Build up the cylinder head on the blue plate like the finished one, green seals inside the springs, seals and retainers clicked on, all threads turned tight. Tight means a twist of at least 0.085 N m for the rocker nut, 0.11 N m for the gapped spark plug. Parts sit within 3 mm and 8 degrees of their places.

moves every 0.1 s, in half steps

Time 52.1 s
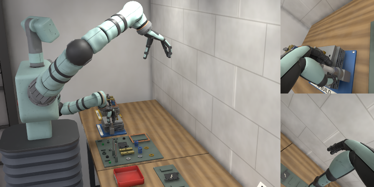C518 R518575607500600500597500524080t513490603i518589604m503590605e449558550 L454700739500600500458500409026t513480604i520441605m505442605e375677739

Lt500495500i500504500m500505500
Li500504500
Lt500496500i500505500m500504500
Lt500501500i500505500m500505500
Li500505500m500505500
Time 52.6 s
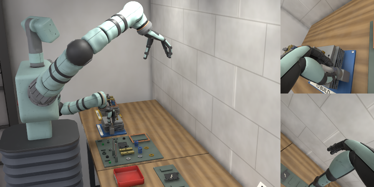C518 R518575607500600500597500524080t513490603i518589604m503590605e449558550 L454701739500600500458500409016t513476605i520447605m505448605e375677739

Li501500500m500502500
L497498500t500494499i500502499m500501499
Lt501489497i499504498m500503498
Lt501487497m500504498
L497498500500508500500t501489497i499505499m500505498
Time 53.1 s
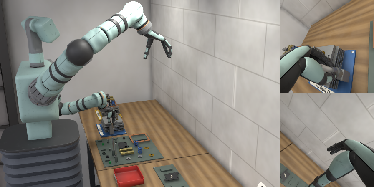C518 R518575607500600500597500524080t513490603i518589604m503590605e449558550 L454701739500600500457500410013t513474604i520448605m505449605e375677739

L499496501500546500500
L499496501500586500500t500489497i499506498m500506497
L497498503500606500500t500488496
L499496501497612500500
L497496500497612500500m499505498e486370593
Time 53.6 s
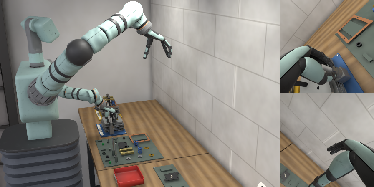C518 R518575607500600500597500524080t513490603i518589604m503590605e449558550 L454701738499600500404499473012t514474604i520449605m506449604e367655766

L497496500497610500500
L497496500497602500500
L499496499499596499500
L499496501499592499500
L498496504499586499500
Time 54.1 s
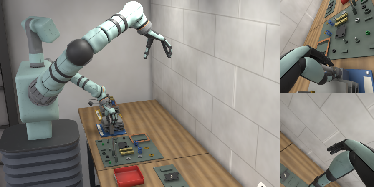C518 R518575607500600500597500524080t513490603i518589604m503590605e449558550 L454701739499600501421499561011t514473604i520449605m505449605e375627780

L500494503500588500500t498490497m500506498
L500494500500598500500
L500496500499606499500
L500496500497610500500
L499494499499612501500
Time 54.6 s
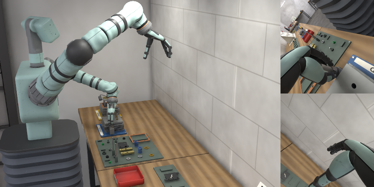C518 R518575607500600500597500524080t513490603i518589604m503590605e449558550 L454701739500600500505500600011t514472604i520449605m505448605e389632777

L500494497500612500500
L500496497501600499500t499493498i499504499m500505498e580502471
L499494499503560500500t500498500i500501500m500501500
Lt500501500i500499500m500499500
L499496499501504501500t500501500i500499500m500498500
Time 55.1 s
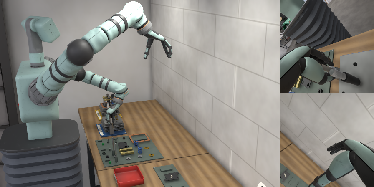C518 R518575607500600500597500524080t513490603i518589604m503590605e449558550 L454701739500600500559500581014t514474604i520448605m505447605e404633772

Lt500501500i500498500m500498500
Lt500502500i500497500m500497500
Lt500504500i500496500m500497500
Lt500503500m500497500
Lt499503500m500497500
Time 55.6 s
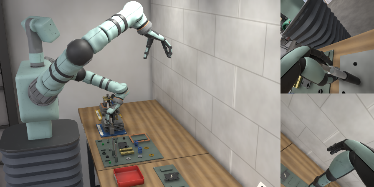C518 R518575607500600500597500524080t513490603i518589604m503590605e449558550 L454701739500600500560500580022t514478604i520443605m505443605e405633771

Li500498500
L497496500t499502500m501499500
L497492500
L497490500500490500500
L499494499500450500500
L497496500500410500500
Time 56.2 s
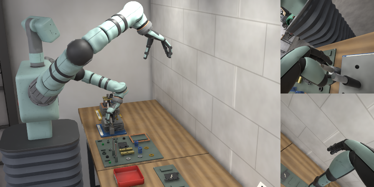C518 R518575607500600500597500524080t513490603i518589604m503590605e449558550 L454700739499600500545500589025t513480604i520442605m506442605e401632773

L497496500499392499500
L496498501500390497500
L496498501500390500500
L499498501500392500500
L500498500500400497500
